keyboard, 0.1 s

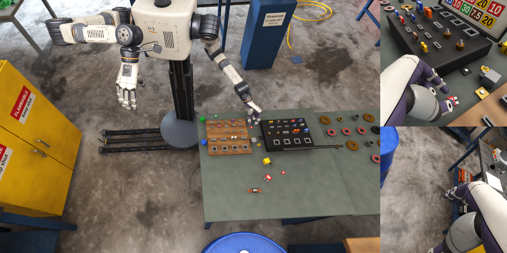R -231 639 518, 0 100 0, -21 0 -98, 96, tips 15 -12 123, 21 106 124, 4 106 125, -13 107 122, -28 104 102. L 340 1106 661, -15 77 -63, -97 0 24, 2, tips 15 -34 125, 16 -60 125, 7 -43 74, -10 -40 66, -21 -39 59. Base. Camera 2019, -3 86 50, 100 4 0

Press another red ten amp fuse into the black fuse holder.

L> f5 s1
